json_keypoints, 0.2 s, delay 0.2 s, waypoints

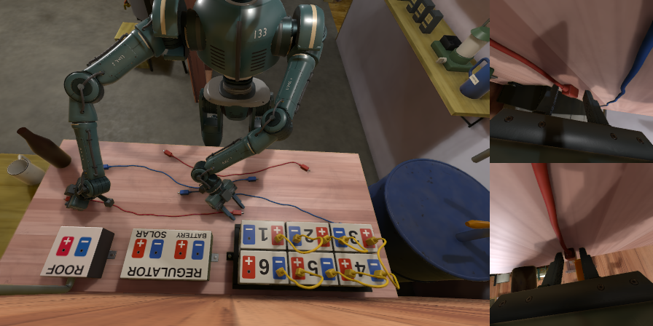R 486 -599 16, 1 -77 -64, 100 1 0, 31. L 513 20 16, 45 62 -64, -80 60 1, 47. Base. Camera 767 7 836, -49 4 -87, -2 100 6
{"right": {"points": [485.5, -506.5, 92.9, 461.1, -598.8, 16.0, 511.7, -598.2, 15.8]}, "left": {"points": [458.6, -54.6, 93.1, 486.1, 39.5, 16.4, 539.6, -0.1, 15.8]}, "base": [0.0, 0.0, 0.000]}

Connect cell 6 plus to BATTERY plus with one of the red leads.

{"right": {"points": [485.9, -506.9, 91.1, 476.7, -599.1, 14.1, 496.7, -598.8, 14.1]}, "left": {"points": [458.2, -54.0, 93.2, 504.5, 25.9, 15.9, 521.9, 13.2, 16.1]}, "base": [0.0, -0.6, 0.000]}
